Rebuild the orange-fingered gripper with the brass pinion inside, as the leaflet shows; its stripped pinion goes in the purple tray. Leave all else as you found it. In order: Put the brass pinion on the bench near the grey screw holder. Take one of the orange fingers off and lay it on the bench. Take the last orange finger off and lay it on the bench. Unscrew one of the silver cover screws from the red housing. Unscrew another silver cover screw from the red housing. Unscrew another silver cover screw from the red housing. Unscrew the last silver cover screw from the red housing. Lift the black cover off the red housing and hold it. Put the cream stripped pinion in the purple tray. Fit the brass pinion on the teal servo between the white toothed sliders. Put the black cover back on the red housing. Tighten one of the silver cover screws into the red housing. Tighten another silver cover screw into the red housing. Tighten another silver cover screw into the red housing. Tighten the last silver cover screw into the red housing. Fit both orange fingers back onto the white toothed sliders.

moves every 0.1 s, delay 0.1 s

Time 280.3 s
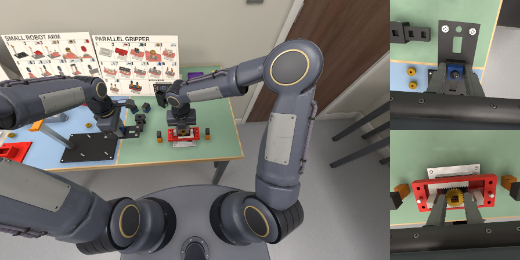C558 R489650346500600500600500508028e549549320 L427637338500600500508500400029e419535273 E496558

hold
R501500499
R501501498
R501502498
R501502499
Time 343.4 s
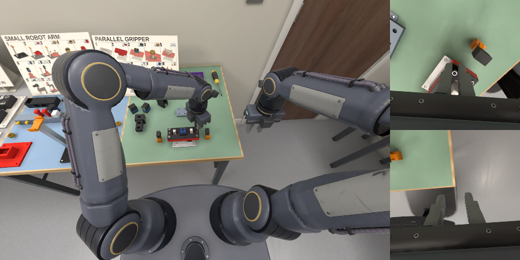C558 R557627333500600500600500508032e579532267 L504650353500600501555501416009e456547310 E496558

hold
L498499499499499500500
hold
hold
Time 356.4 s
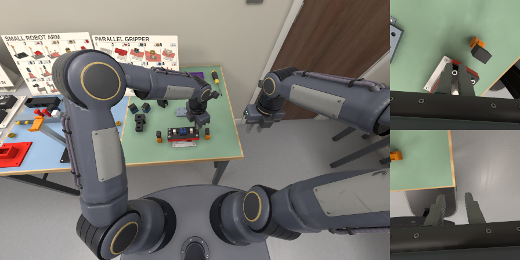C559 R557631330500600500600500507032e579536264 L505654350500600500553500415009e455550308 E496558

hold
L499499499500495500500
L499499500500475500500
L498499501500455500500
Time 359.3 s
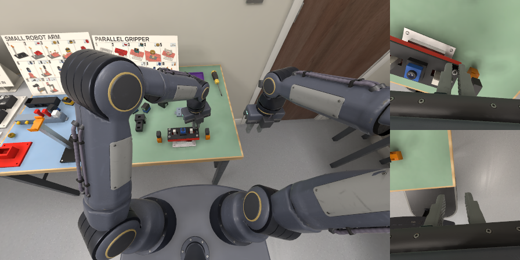C559 R557631330500600500600500507032e579536264 L503654350500600500597500526009e466547300 E496558

L502500499500558500500
L502500498500558500500
L501500498500558500500
L501500497500554500500
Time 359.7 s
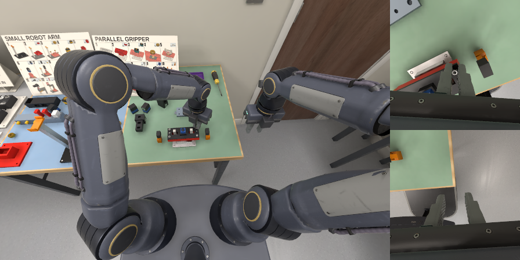C559 R557631330500600500600500507032e579536264 L504654350500600500583500444009e459549305 E496558

L500499498500535500500
L499499499500512500500
hold
hold
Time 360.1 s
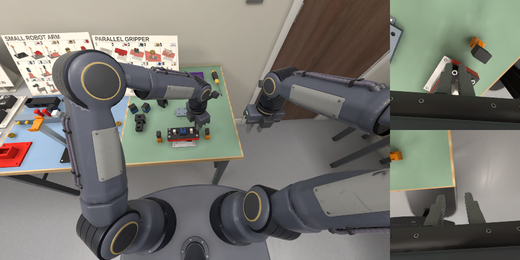C559 R557631330500600500600500507032e579536264 L504654349501600500553499415009e455551308 E496558

L499499499500500500510
L499499499501500500507
hold
hold
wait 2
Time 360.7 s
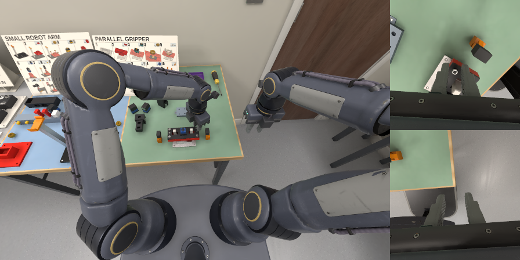C559 R557631330500600500600500507032e579536264 L504654349500600500553500415019e455550307 E496558

L499500500500487500500
L498500501500464500500
L498499501500448500500
L497499500500442500500
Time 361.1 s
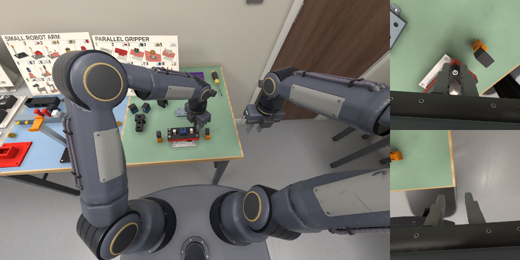C559 R557631330500600500600500507032e579536264 L504654350500600500572500430016e457550306 E496558

L497499500500441500500
L496499500500441500500
L497499499500442499500
L497500498500442499500
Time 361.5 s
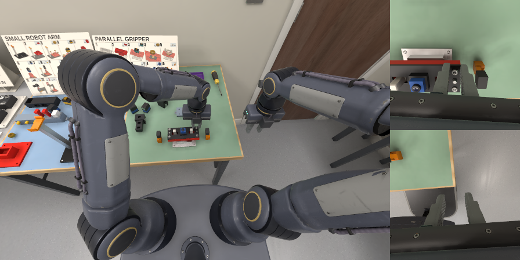C559 R557631330500600500600500507032e579536264 L503654350500600500600500509016e464547302 E496558

L497500497500442500500
L497499497500442500500
L498499497500454500500
L498500498500478500500
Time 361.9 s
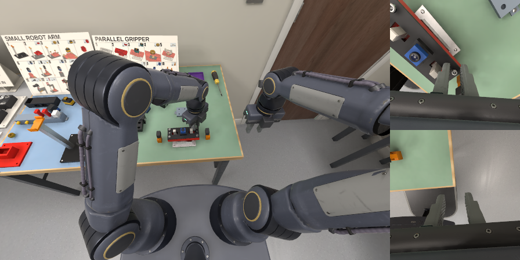C559 R557631330500600500600500507032e579536264 L502654350500600500557500582016e472546297 E496558

hold
L499499499
hold
L500499499500501500490
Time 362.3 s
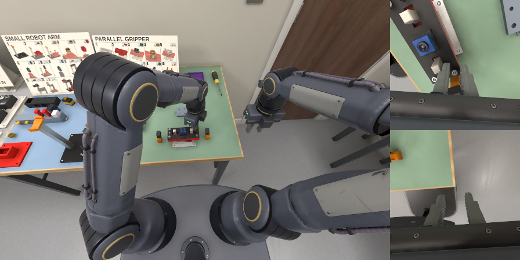C559 R557631330500600500600500507032e579536264 L502654349500600500540500592016e473546295 E496558

hold
hold
hold
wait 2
L499499500500512500500
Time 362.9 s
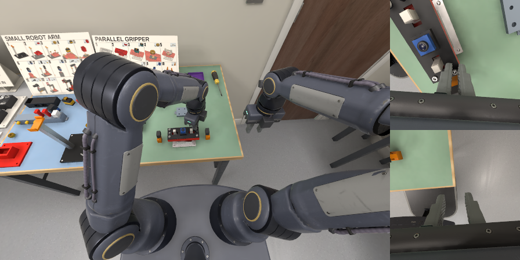C559 R557631330500600500600500507032e579536264 L502654349500600500541500591009e473546296 E496558

L500499501500535500500
L501499501500553500500
L502499501500559500500
L502499501500558500500
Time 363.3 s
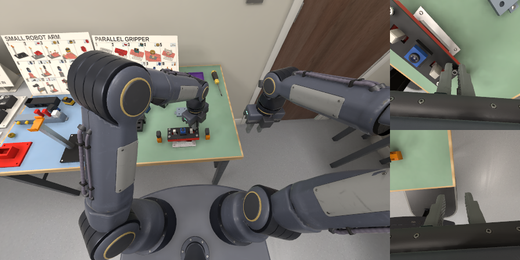C559 R557631330500600500600500507032e579536264 L502654350500600500577500564009e469546298 E496558

L502499500500558499500
L502499499500559499500
L502499499500558500500
L502499498500558500500
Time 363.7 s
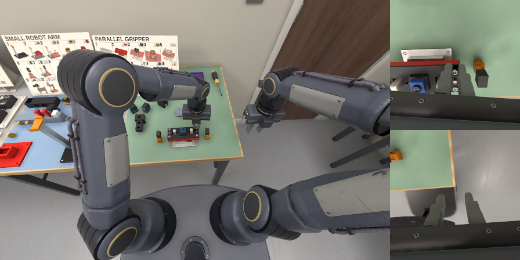C559 R557631330500600500600500507032e579536264 L503654350500600500599500484009e462548303 E496558

L502499498500558500500
L501499498500547500500
L500499499500523499500
hold
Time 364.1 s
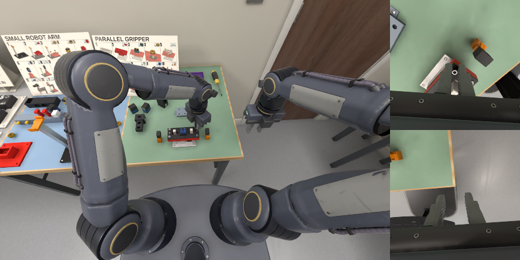C559 R557631330500600500600500507032e579536264 L504654350500600500557500418009e456550307 E496558

hold
L499499500501499500507
hold
hold
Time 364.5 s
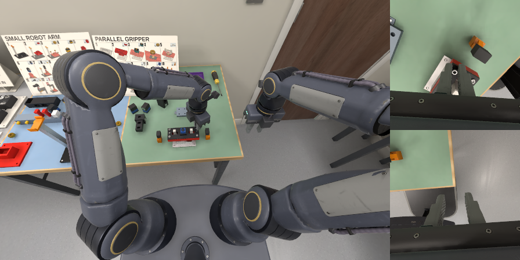C559 R557631330500600500600500507032e579536264 L504654350500600500552500415009e455551308 E496558

hold
hold
hold
L500500498500495500500
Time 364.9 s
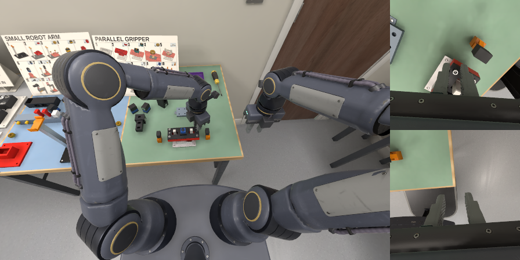C559 R557631330500600500600500507032e579536264 L504654350500600500553500415016e455550308 E496558

L499500499500475500500
L498499500500454500500
L497499500500444500500
L497499500500442500500
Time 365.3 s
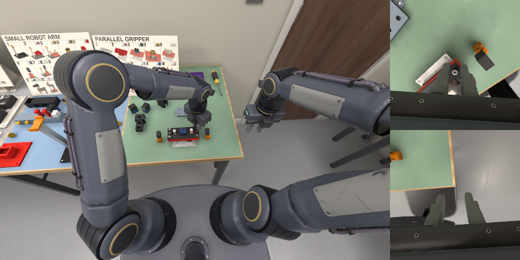C559 R557631330500600500600500507032e579536264 L504654350500600500579500438016e458549306 E496558

L497499500500441500500
L497499499500442499500
L496500498500441499500
L496500498500441500500
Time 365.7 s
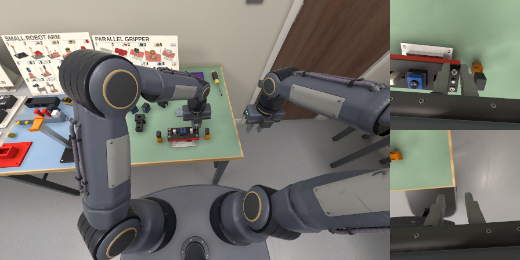C559 R557631330500600500600500507032e579536264 L503654350500600500598500519016e465547301 E496558

L497499497500442500500
L498499497500447500500
L498500497500465500500
L499500498500487500500
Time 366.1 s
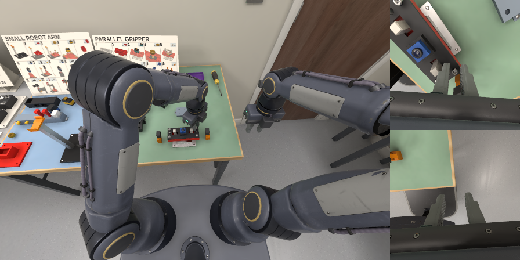C559 R557631330500600500600500507032e579536264 L502654349500600500551500586016e472546296 E496558

hold
hold
L499499500500501500490
hold
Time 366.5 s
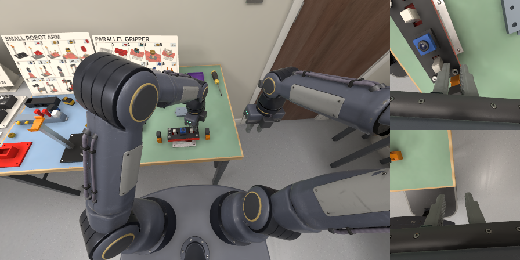C559 R557631330500600500600500507032e579536264 L502654349500600500540500591016e473546295 E496558

hold
hold
hold
hold
L500499499500504500500
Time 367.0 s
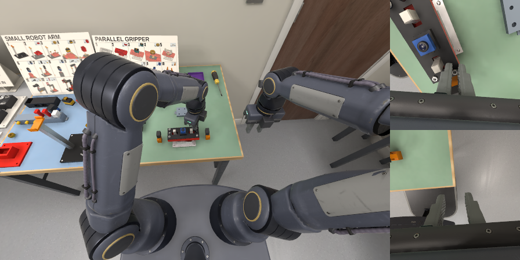C559 R557631330500600500600500507032e579536264 L502654349500600500541500591009e473546296 E496558

L500500500500524500500
L501500501500545500500
L501500501500555500500
L502500500500559500500
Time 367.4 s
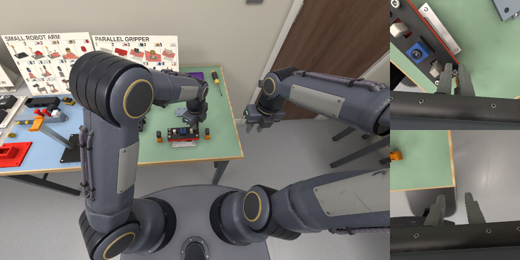C559 R557631330500600500600500507032e579536264 L502654350500600500569500573009e470546298 E496558

L502500500500559500500
L502500499500558500500
L502500498500559500500
L502500498500559500500
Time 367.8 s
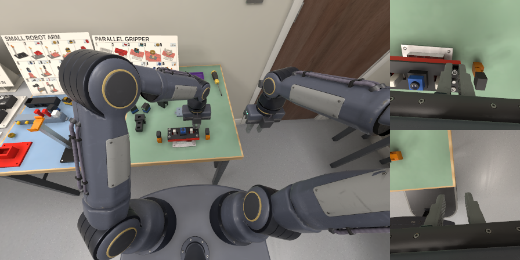C559 R557631330500600500600500507032e579536264 L503654350500600500600500495009e463548302 E496558

L502500497500558500500
L501500497500554500500
L500500498499534500500
L500499498499512500500
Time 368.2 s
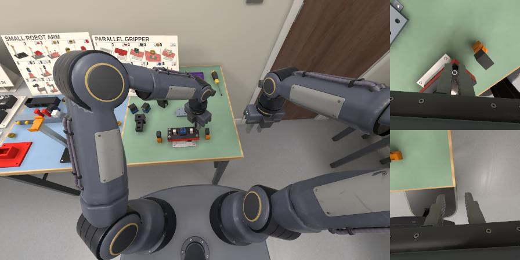C559 R557631330500600500600500507032e579536264 L504654350500600501562501422009e457550307 E496558

L499499499500502500500
hold
L499499499500500500507
hold
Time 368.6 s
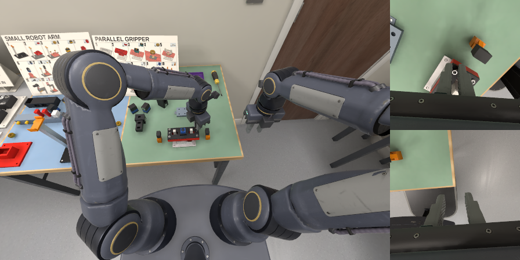C559 R557631330500600500600500507032e579536264 L504654349500600500553500415009e456550307 E496558

hold
hold
L500500499500496500500
L499500500500476500500
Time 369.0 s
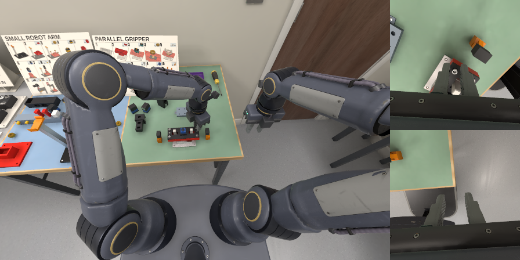C559 R557631330500600500600500507032e579536264 L504654349500600500553500415016e456550307 E496558

L498499501500454500500
L497499501500443500500
L497499500501442500500
L496499499501442500500
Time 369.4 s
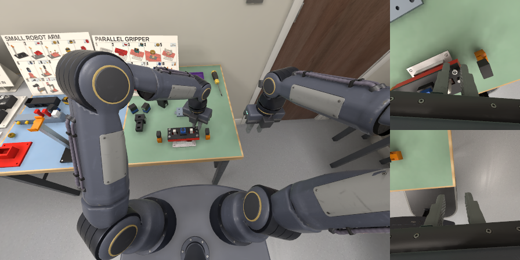C559 R557631330500600500600500507032e579536264 L504654350500600500594500467016e460549305 E496558

L497499499500442499500
L496499499500440499500
L497500498500442500500
L497500497500442500500
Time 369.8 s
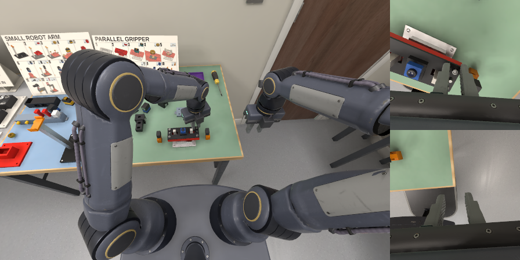C559 R557631330500600500600500507032e579536264 L502654350500600500586500551016e467547300 E496558

L498499497500447500500e514498491
L498499498500465500500
hold
hold
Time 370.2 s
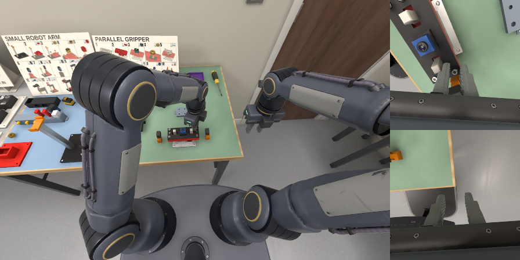C559 R557631330500600500600500507032e579536264 L502654349500600500540500591016e472546296 E496558

hold
L500499499500500500490
hold
hold
hold
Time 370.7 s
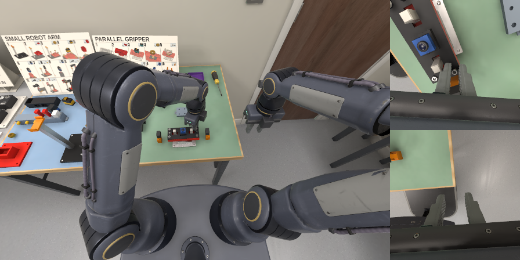C559 R557631330500600500600500507032e579536264 L502654349500600500540500592010e473546296 E496558

L499500499
hold
L500500499500513500500
L501500500500536500500
L501500500500552500500
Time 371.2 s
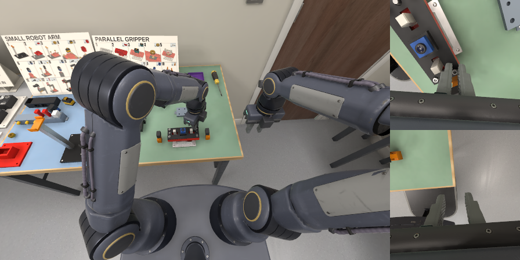C559 R557631330500600500600500507032e579536264 L502654350500600500553500585009e472546296 E496558

L502500500500558500500
L502500500500560500500
L502500499500558500500
L502500498499558500500
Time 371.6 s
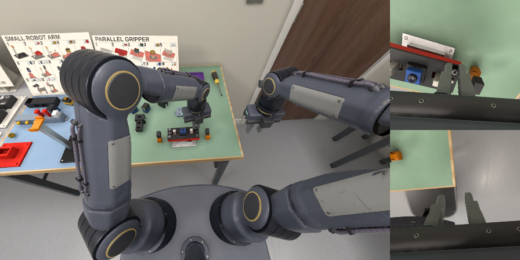C559 R557631330500600500600500507032e579536264 L503654350500600501599500517009e465547301 E496558

L502500498499559500500
L502500497499559500500
L502500496500559500500
L501500497500546500500
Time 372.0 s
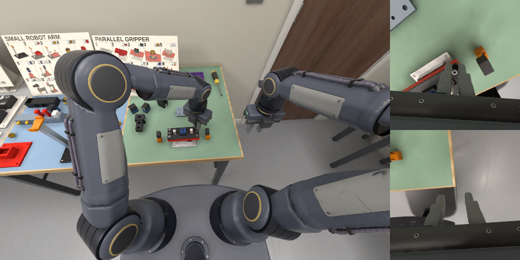C558 R557627334500600500600500508032e579532267 L504651353500600500577500436009e458546308 E496558

L500500497500523500500
hold
hold
L499500498499500500507
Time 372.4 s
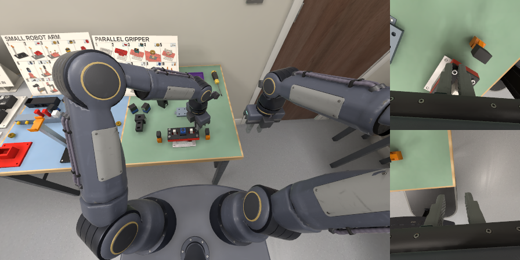C558 R557627334500600500600500508032e579532267 L504651352500600501553501415009e455547310 E496558

hold
hold
hold
hold
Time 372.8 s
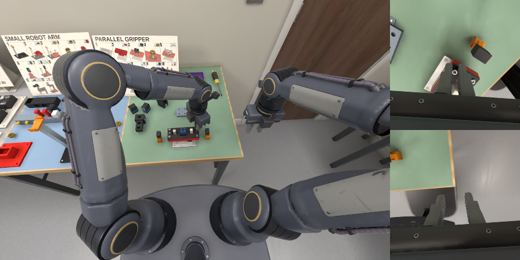C558 R557627333500600500600500508032e579532267 L504651352500600500552500415013e455547311 E496558

hold
L500499500500495499500
L499499501500475499500
L498499502500454500500
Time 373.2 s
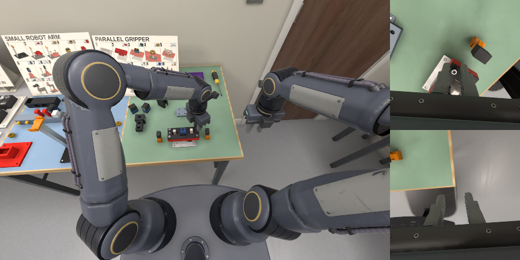C559 R557631330500600500600500507032e579536264 L504654349500600500558500418016e455551308 E496558

L497499501500443500500
L497499500500442500500
L496499500500441500500
L497499500500442500500
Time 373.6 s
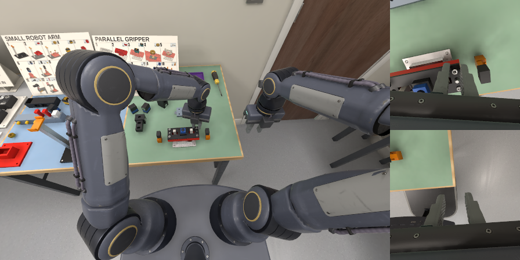C559 R557631330500600500600500507032e579536264 L503654350500600500599500487016e461548304 E496558

L497500498500441500500
L497500497500441500500
L497499497500441500500
L497499497500445500500
